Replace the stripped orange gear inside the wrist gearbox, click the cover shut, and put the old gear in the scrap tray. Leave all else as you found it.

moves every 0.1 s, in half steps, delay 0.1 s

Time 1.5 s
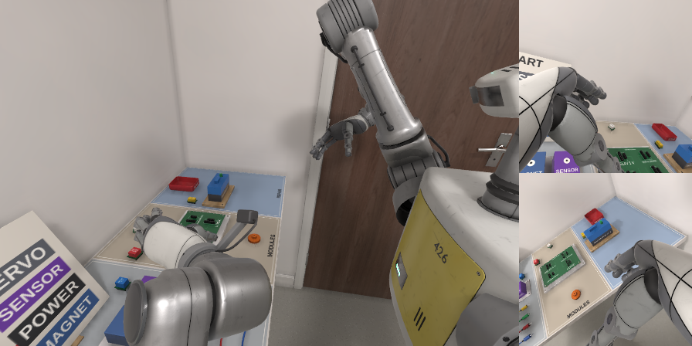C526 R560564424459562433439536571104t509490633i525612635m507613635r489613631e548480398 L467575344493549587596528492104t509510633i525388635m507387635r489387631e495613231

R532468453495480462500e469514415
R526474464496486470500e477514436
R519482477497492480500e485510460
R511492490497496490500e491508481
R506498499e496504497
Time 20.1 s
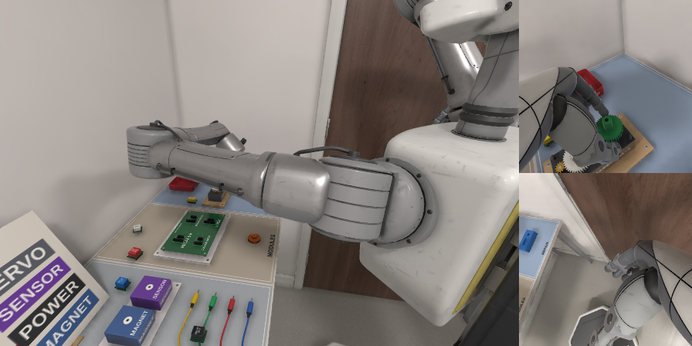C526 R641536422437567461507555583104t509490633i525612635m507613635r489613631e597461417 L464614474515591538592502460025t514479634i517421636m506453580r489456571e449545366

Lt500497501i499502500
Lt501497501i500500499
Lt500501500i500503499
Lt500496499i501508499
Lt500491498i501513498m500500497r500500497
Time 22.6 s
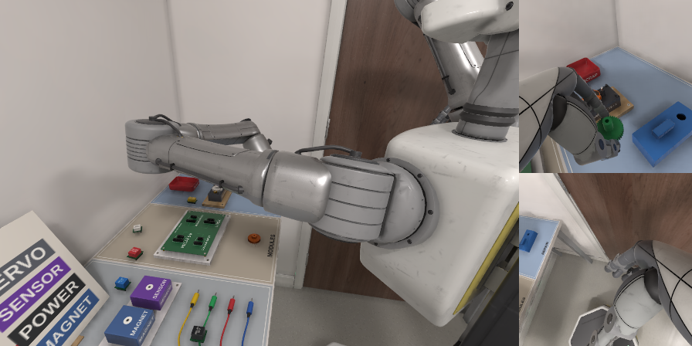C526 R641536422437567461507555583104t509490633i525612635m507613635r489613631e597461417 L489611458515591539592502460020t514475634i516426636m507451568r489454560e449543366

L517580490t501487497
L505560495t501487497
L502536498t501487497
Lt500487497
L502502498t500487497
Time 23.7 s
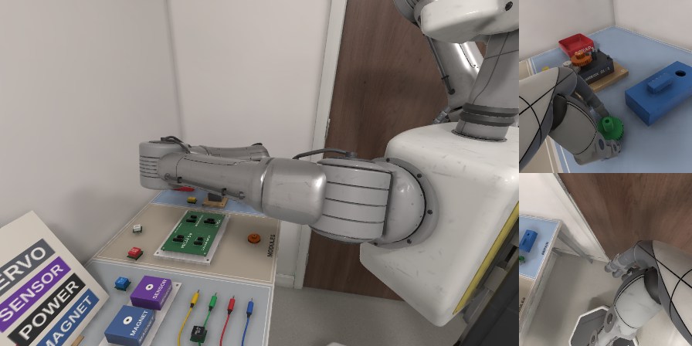C526 R641536422437567461507555583104t509490633i525612635m507613635r489613631e597461417 L494628455515591538592502460022t514476634i516425636m507451568r489454560e452554369

Lt500501500i500499500
Lt500501500
Lt499504500i500496500
Lt499507500i500494500m500501505r500502504
Lt499507500m500502508r500503507
Lm500502508r500503507
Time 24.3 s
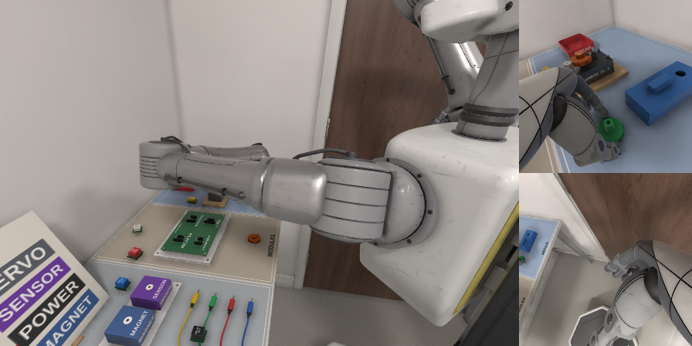C526 R641536422437567461507555583104t509490633i525612635m507613635r489613631e597461417 L494628455515591538592501460028t514480634i516420636m507452569r489454561e452554369

Lm500500506r500501506
Lm500499504r500500504
L502486498t499503500i500499500m500499503
L502456498
L494426501t500499500r500500501
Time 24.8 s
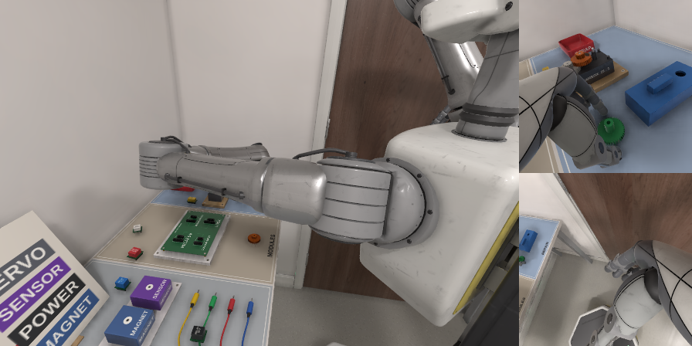C526 R641536422437567461507555583104t509490633i525612635m507613635r489613631e597461417 L494628455515591538592501460033t513485634i516417636m507453579r489457570e451553369

L477412509498500500500t500497500
L456418516496500503500
L427438526494500503500t500498500
L408462534492500503500
L398480538494500503500t500499500
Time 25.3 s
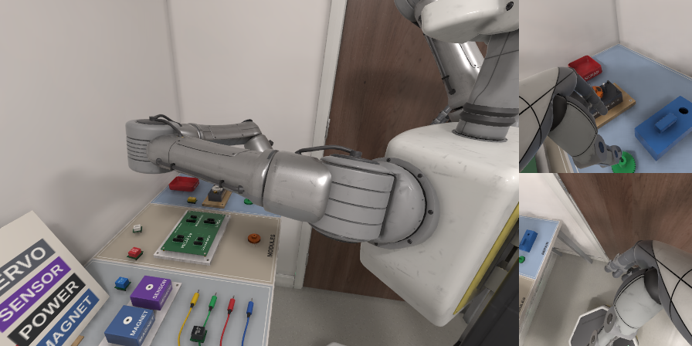C526 R641536422436567461507555583104t509490633i525612635m507613635r489613631e597461417 L485609458514592536592502460032t513483634i516416636m507453580r489457571e449541365

L405494533494500503500
L427506524496500503500
L451512515496500503500
L479508507
L496502501
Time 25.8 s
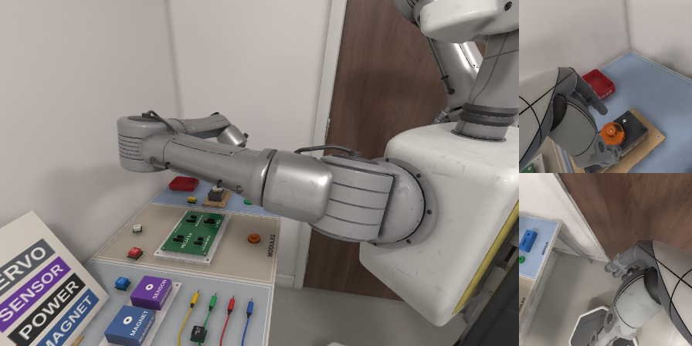C526 R641536422437567461507555583104t509490633i525612635m507613635r489613631e597461417 L464608466512595530591501460032t513482634i516416636m507453580r489457571e448539363

hold
hold
hold
L502498500
L504498501
hold
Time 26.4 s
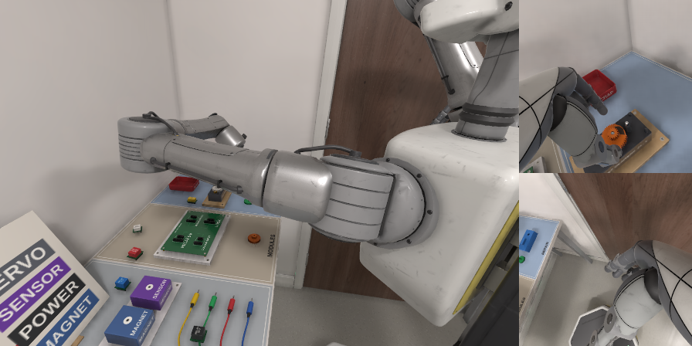C526 R641536422437567461507555583104t509490633i525612635m507613635r489613631e597461417 L463609466512595530591502460032t513482634i516416636m507453580r489457571e448540363

hold
hold
L502518498
L502534500
L500536500
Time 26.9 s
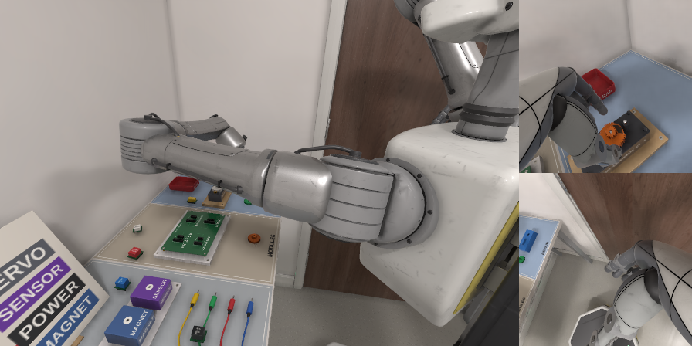C526 R641536422437567461507555583104t509490633i525612635m507613635r489613631e597461417 L464611467512595530591502460032t513482634i516416636m507453580r489457571e448540363

L500526498
L502514498
hold
hold
Lt500499500i500503500
Lt501496500i501507500
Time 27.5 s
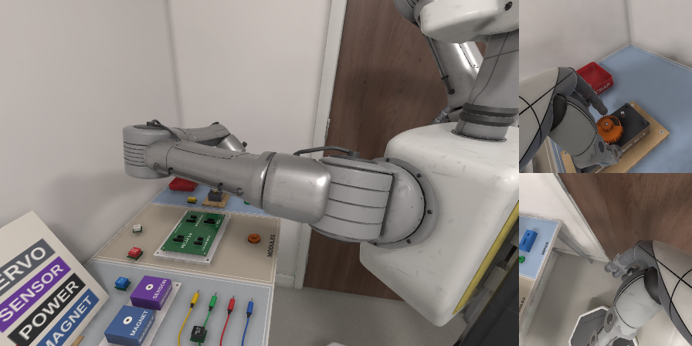C526 R641536422437567461507555583104t509490633i525612635m507613635r489613631e597461417 L464616467512595530591502460032t513482634i516416636m507453580r489457571e448544364

hold
Lt501496500i500507500
Lt501496500i500506500
L502498498i500502499
Lt501496500i500501499
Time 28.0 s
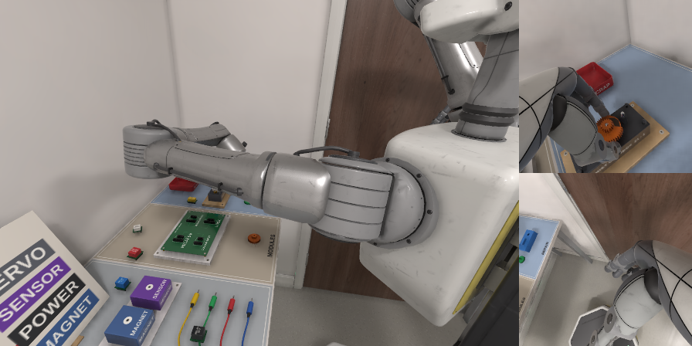C526 R641536422437567461507555583104t509490633i525612635m507613635r489613631e597461417 L463616467512595530591502460023t514477634i516424636m507453580r489457571e448544364

Lt500499500i500504499
Lt500495499i500510498m500500499r500500499
Lt500491498i501515497m500500496r500500497
Lt501488497i502517496
Lt500488498m500500497r500500497
